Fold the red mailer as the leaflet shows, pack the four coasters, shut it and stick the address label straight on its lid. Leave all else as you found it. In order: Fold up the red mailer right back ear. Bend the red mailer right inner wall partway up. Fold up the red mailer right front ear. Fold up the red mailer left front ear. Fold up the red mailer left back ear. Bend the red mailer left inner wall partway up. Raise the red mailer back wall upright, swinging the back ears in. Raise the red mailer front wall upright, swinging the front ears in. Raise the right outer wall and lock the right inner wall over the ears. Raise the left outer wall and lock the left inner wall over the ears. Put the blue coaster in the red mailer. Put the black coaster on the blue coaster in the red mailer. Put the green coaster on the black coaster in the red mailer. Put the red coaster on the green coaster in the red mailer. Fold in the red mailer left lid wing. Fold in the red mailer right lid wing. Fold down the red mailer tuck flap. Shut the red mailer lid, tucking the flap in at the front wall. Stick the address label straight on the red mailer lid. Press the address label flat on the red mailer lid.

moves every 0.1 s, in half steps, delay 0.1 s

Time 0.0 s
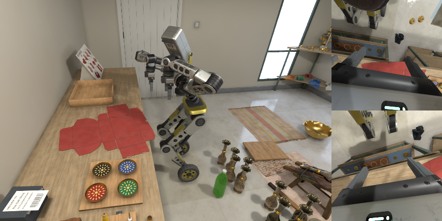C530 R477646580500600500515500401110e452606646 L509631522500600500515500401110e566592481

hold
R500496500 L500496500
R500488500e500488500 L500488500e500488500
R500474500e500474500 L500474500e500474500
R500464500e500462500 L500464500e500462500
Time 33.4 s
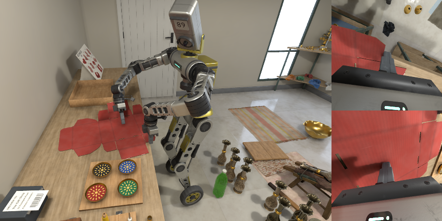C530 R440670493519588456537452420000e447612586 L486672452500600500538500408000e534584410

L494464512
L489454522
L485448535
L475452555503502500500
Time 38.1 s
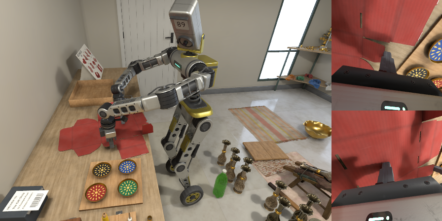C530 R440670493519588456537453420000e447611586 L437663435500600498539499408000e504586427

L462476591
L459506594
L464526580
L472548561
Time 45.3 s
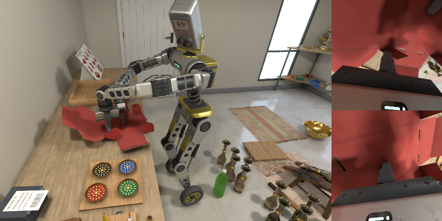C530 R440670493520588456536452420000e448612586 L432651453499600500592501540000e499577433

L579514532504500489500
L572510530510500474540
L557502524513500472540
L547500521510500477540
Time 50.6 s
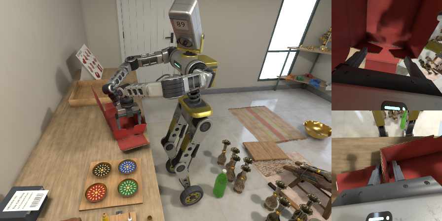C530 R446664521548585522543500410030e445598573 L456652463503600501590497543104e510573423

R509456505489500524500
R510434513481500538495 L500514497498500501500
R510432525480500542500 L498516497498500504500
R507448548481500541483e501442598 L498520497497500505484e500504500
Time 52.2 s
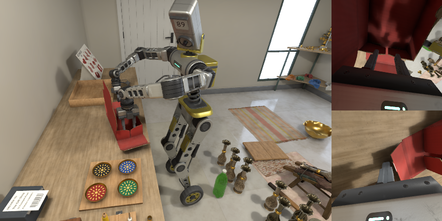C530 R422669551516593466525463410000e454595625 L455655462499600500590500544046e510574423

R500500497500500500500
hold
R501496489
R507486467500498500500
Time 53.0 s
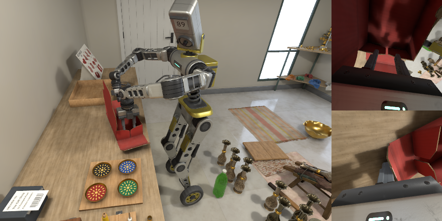C530 R426668540516593466526463411000e451595620 L455655462499600500590501544046e510574423

R509468483478494495512
R504466486468482505500
R505470481463482511533
R509476473462496510500 L502514499500502497500
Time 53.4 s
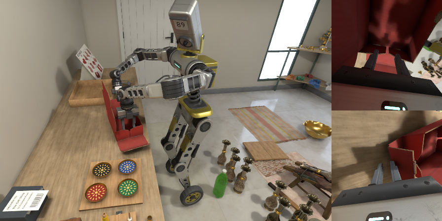C530 R427662537519585452533448421035e452596622 L455654462499600500590501544046e510574423

R508480455465508507516 L502516499
R495480435473514508500
R485476420483518514500
R490472416488520517500
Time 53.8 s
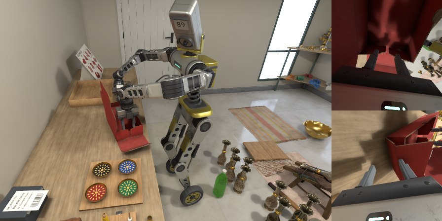C530 R427657526509573433533434433066e455599626 L455654462499600500590501543046e510574423

R502474425496518521500e475474461
R514484438507516525500
R522492447515514529494
R517508466530512538500
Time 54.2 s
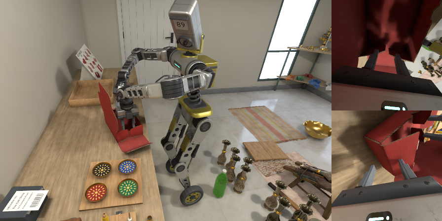C530 R429652511488573433536440428065e450595618 L455654462500600500590500543046e510574423

R504526486544512546491
R494540499551512551500
R491548507555508551492
R490546513548504538500
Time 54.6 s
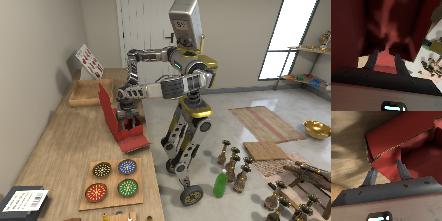C530 R430657508457581460544480413047e445594602 L455654462500600500590500543045e510574423

R487554526540504522490
R486536521522502508485
R489518519507500499471
R491514517500500497500
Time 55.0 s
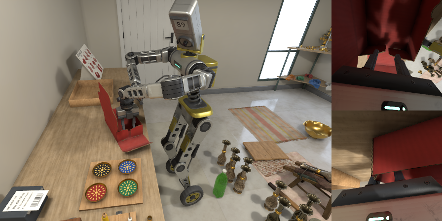C530 R429664510445580478544506410024e443595588 L455654462499600500590501543046e510574423

R493514511499502498500
hold
hold
R492520509504506499496
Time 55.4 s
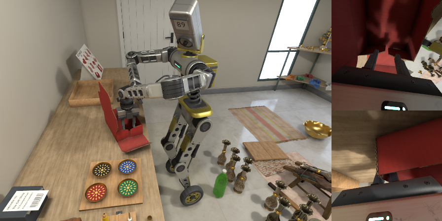C530 R429664511447580474547502412013e443595592 L455654462500600500590500543046e510574423

R492528509
R492538509
R493544511
R493542511
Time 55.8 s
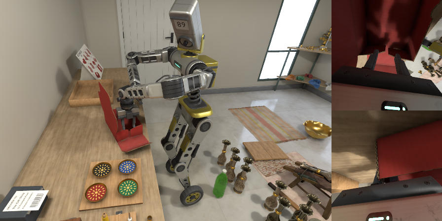C530 R429666511447580472547501412012e444596592 L455654462499600500590501543046e510574423

R495540509
R493538511
R493538511508508501504
R493538511511508504500
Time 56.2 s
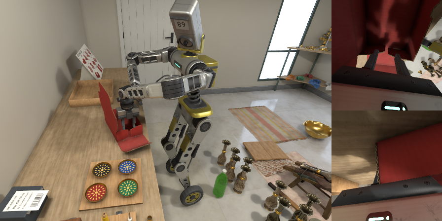C530 R429667511448581472547500412011e444597592 L455654462499600500590501543046e510574423

R493536511513508507500
R493538511516508508500
R493538508516508508500
R493536508513508507500
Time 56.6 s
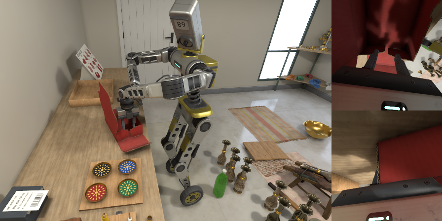C530 R429667512447581475547503412016e444597591 L455654462499600500590501543046e510574423

R494536505
hold
hold
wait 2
R496512501506496508500
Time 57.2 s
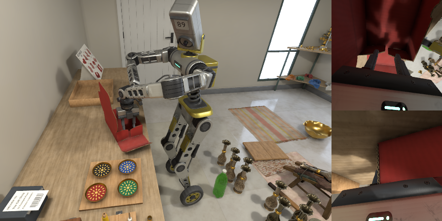C530 R429667512448582476547504412016e444597591 L455654462499600500590501543046e510574423

R493494495502488506500
R476490486499492506500
R460490478
R468496482500500503500
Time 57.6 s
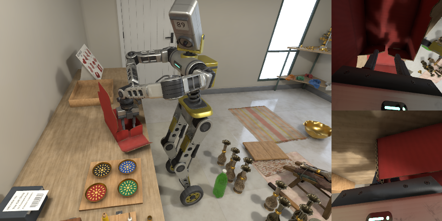C530 R426666510449582472552503415016e443595592 L455654462500600500590500543046e510574423

R487500493500500503497
hold
R500502500500502500493
hold
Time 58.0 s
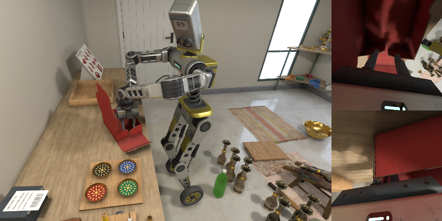C530 R424665508449581471553503415011e443595591 L455654462500600500590500543046e510574423

hold
hold
L502514499
R502504506502506503500
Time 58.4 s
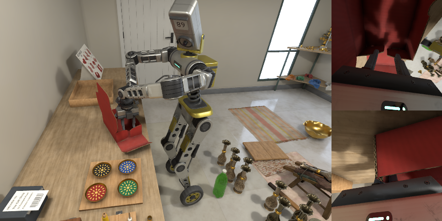C530 R424665508450581470553502415010e443595591 L455655462500600500590500543046e510574423

R510504513502512503500
R516504518504516502500
R521504519504518502500
R521504519502518503500
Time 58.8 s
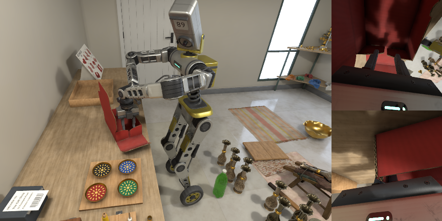C530 R427665511448581473548502412009e443596592 L455654462500600500591500542045e510574423

R514504514502514503500
R506510508
R500516503
R500526503
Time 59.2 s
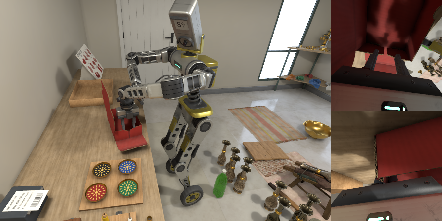C530 R430665513446581476542501409009e444597592 L455654462500600500590500543046e510574423

R500534503506504501500
R500540503
R500544503
hold
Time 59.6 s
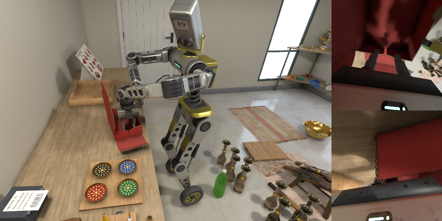C530 R430666513446581476542501409010e444597592 L455654462500600500590501543045e510574423

R500542503506504501505
R500540503508502504500
R498536501511502507500
R497536500509502508500
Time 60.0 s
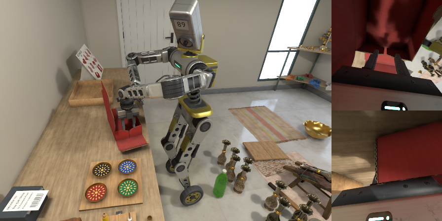C530 R430667514447582479542504409015e444597591 L455654462500600500590500543045e510574423

R498534497507502509500
hold
hold
R498526497495500504493 L499488480502518499495
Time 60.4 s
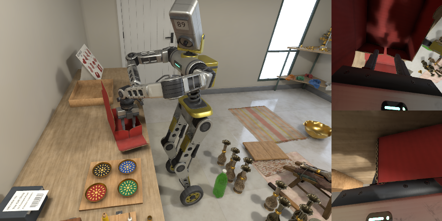C530 R430667514446582481543508410016e444597589 L455654462500600500590500543045e510574423

R498518497491498502500 L500466462502538499487
R496516501494500505500 L501468450501552502500
L513488449500562503491
R494516502499500508497 L520500441502568506500e549502471
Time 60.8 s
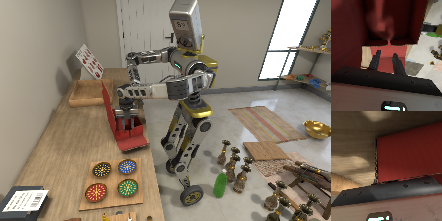C530 R430667513449583477544502410010e444597592 L456649454500600501599500514023e515573420

L525502435506568508491
L528504429510566513500
L532508424512566516493
L533508420512568516500
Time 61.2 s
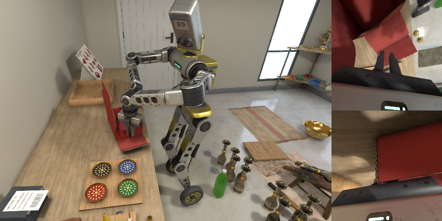C530 R430667513448582477544502410010e444597592 L462650440493599508593509464005e529575413

L532512424512566516495
L525534442518560519500
L517560464522552521500
L504586492518534516500
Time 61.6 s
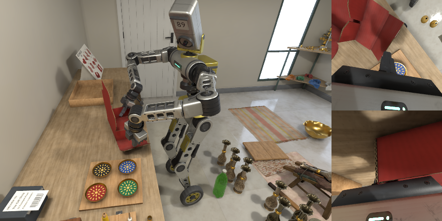C530 R430667513448582477544502410010e444597592 L469655425487596525565527429000e544581408

L489590519512516511500
L481548538505506506500e470512504
L476502544
L472498555
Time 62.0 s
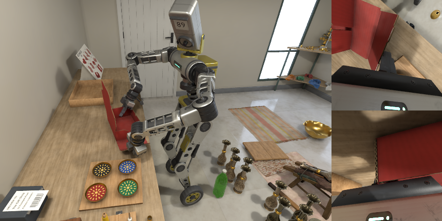C530 R430667513449583477544502410010e444597592 L467667429483593534554537425000e542588409

L472516555500502500510
L480496536508500504506
L489470519516502510521
L492464512516512523500
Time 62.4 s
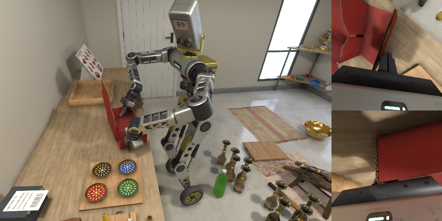C530 R430667513448582477543502410010e444597592 L463667438481591537553541426001e537588410

R496516501 L490468516515522534539
L486474524516512536500
L483480534518496532517
L479482545511486527500
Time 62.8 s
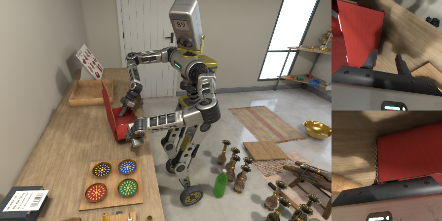C530 R430667513448582477543502410010e444597592 L460660442465580549535560428064e545589408

L472480555501484524500
L470476562496482521500
L470474562491482517500e482474499
L474478554486488511500e466468502
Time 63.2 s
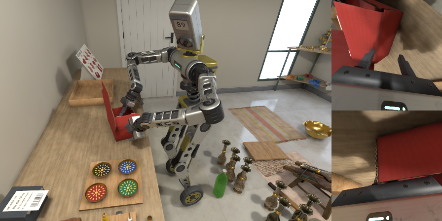C530 R430667513448582477543502410010e444597592 L455655454445571544533567433066e549589408

L479488545481492505500e460480504
Re501506492 L481496538477490500500e455500505
Re501504492 L482504529466490499494e449514510
Re502510493 L488518514446488497500e430514517
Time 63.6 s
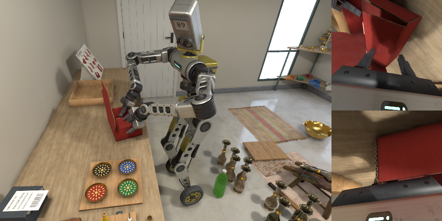C530 R430667513448582477543502410010e444597592 L451652463440575528536557426066e540585409

L494534499433488492490e408512529
L498544491427492489500e391510546
L501550489435496485492
L505542483452498484500
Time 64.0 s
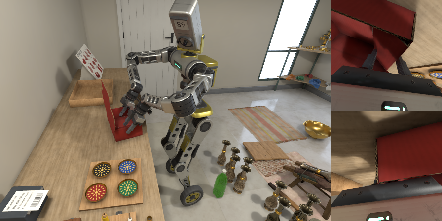C530 R430667513448582477543502410010e444597592 L450659464444581485543513411045e522588415

L506532482470500488486
L506520485488500494500
L504514486502498499490
L504512486504498499478
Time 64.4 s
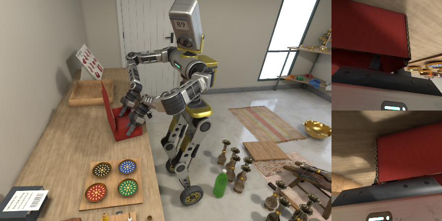C530 R430667513449583477543502410010e444597592 L451664461448580470543494410026e512590421

L504510489
L500508497502500499500
hold
L500508497498498497500
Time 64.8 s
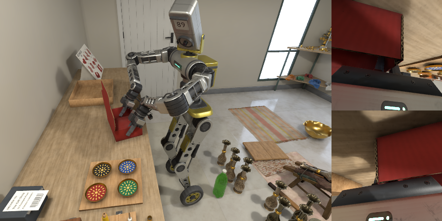C530 R430667513449583477543502410010e444597592 L452664460447580473543498410012e515590419

L500506497498498497496
hold
hold
hold
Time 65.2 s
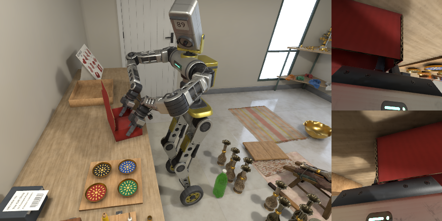C530 R430667513449583477543502410010e444597592 L452664460447581473543498410011e515590419

L499508498
L499514498
L499522498
L499532498
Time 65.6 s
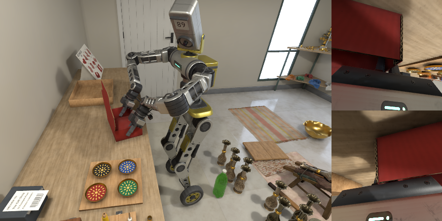C530 R430667513449583477543502410010e444597592 L452665460447580473543498410010e515590419

L500538500
L502538499
L500540500
L500540500
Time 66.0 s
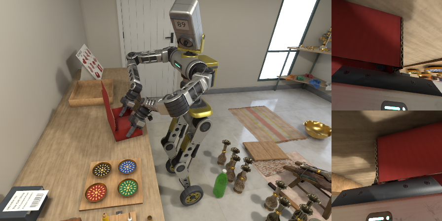C530 R430667513449583477543502410010e444597592 L452666460448581473544498410010e515591419

L499538498496502498505
L499536498493502498500
L499532498490500497500
L497532500489500499500
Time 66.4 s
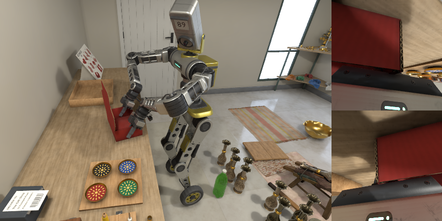C530 R430667513449583477543502410010e444597592 L452668460450582472543496410015e514591420

L496532501488500502500
hold
L496532501
hold
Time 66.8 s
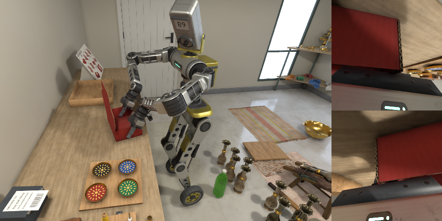C530 R430667513449583477543502410010e444597592 L452668460452582471542492409015e513591421

hold
R497508500 L497504500502494506517
R499502498501496507500 L500476500511494507529
L499442496510494503500
R500500500 L503420490511496491526
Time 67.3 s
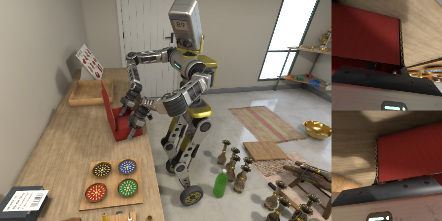C530 R430667513449583477544502410010e444597592 L452666460452584474543497410044e515590419

R507502505501504507500 L513412477514496479500
R517502509502508506500 L528418458516496472508
R523504510502510503500 L548452431514492476500
R522506508502508503500 L558492408510488484507
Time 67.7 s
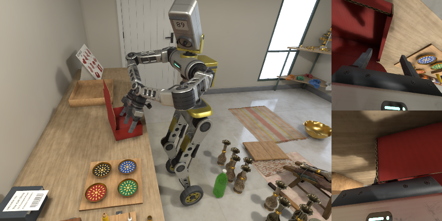C530 R432667514446581478541502409010e444597592 L456648455465592482546500411078e523579415

R514508504 L540514392508486488500e577502478
R505514503502502503500 L509516383507486489507
L487514380507486489500
L482514381507484489508
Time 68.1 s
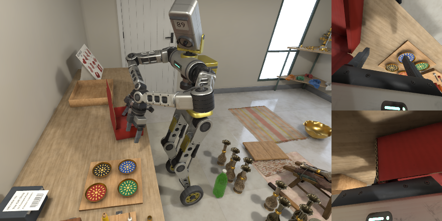C530 R435667515445581479538502407010e444598591 L463648433476596486554501416092e539579409

L492512381506484488500
R501514502 L506510388504486489500
L508506430503492495500
L503502475
